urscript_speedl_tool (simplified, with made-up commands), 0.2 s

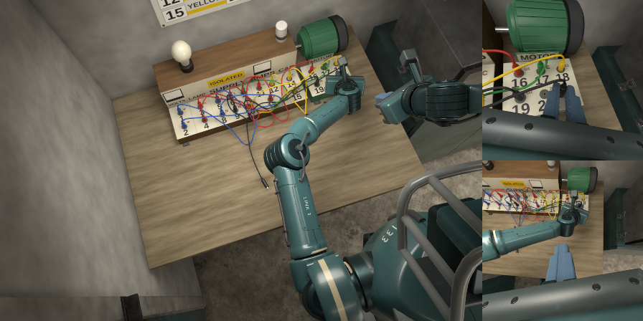R 257 791 417, -23 84 49, 84 -8 54, 0. L 237 1095 667, 6 64 77, 100 -1 -8, 11. Base. Camera 2051, -7 94 33, 100 8 0

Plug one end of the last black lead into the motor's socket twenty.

right: speedl(in_tool([0.000, 0.000, 0.000, 0.00, 0.00, 0.00]), a=5)
right: rq_move(255)
left: speedl(in_tool([0.003, -0.004, 0.000, 0.00, 0.00, 0.00]), a=5)
left: rq_move(255)
set_base([0.000, 0.000, 0.00])
